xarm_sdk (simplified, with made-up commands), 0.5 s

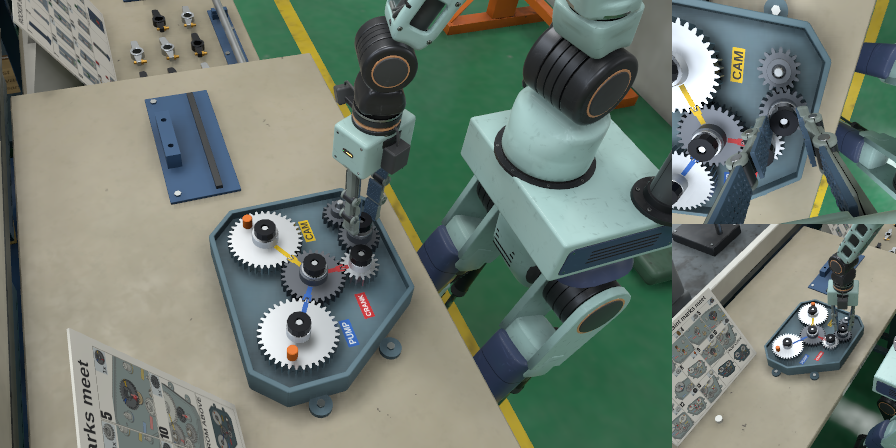R 299 -32 101, 0 0 -100, -91 -41 1, 31. Base. Camera 605 551 828, -27 -60 -75, -94 34 7
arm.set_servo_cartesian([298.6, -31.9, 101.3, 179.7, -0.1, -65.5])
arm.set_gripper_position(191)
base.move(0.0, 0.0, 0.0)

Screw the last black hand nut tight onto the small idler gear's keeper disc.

arm.set_servo_cartesian([298.6, -31.8, 101.4, 179.8, -0.1, -65.5])
arm.set_gripper_position(283)
